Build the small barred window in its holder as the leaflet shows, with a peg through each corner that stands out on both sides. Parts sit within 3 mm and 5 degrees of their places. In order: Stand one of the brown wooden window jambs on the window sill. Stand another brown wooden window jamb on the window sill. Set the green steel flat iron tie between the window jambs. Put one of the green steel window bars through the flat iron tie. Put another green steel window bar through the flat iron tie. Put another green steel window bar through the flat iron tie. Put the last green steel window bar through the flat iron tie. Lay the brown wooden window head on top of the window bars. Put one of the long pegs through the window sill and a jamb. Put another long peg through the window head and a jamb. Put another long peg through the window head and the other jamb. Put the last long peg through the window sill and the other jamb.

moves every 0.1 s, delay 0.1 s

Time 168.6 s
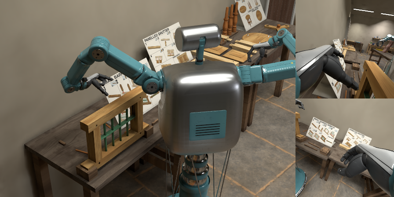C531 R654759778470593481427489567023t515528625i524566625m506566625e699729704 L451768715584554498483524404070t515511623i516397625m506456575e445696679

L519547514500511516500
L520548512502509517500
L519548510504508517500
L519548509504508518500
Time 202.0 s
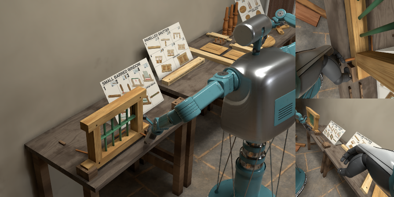C531 R674759840483593468403489520023t515528625i524566625m506566625e751730799 L502832703488536592529412538009t518470606i518436608m506456574e546744625

L490500507
L493500506
L496500503
L502500498
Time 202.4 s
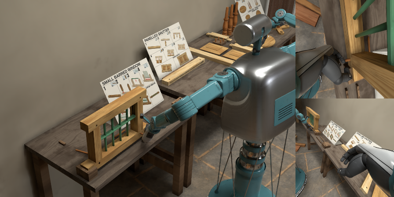C531 R674759840483593468403489520023t515528625i524566625m506566625e751730799 L498832705488536592529412538009t518470606i518436608m506456574e543745628

L510500492
L514499489
L514499489
L510500492
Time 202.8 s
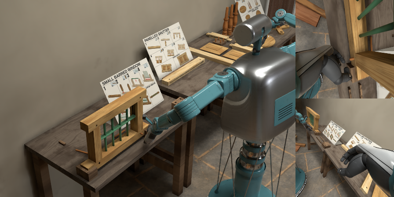C531 R674759840483593468403489520023t515528625i524566625m506566625e751730799 L502832702488536592529412538009t518470606i518436608m506456574e546744625

hold
hold
hold
hold
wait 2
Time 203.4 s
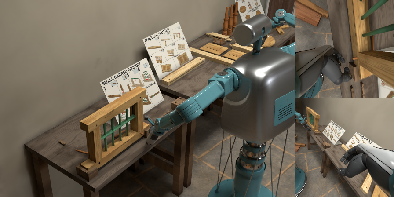C531 R674759840483593468403489520023t515528625i524566625m506566625e751730799 L504832701488536592529412538009t518470606i518436608m506456574e548744623

hold
R500498499503499499500 L501488501499502502500
R500496497507499497500 L503475502498504504500
R500494495511499496500 L505461503497506507500
R500493494514498495500 L505452505497508509500
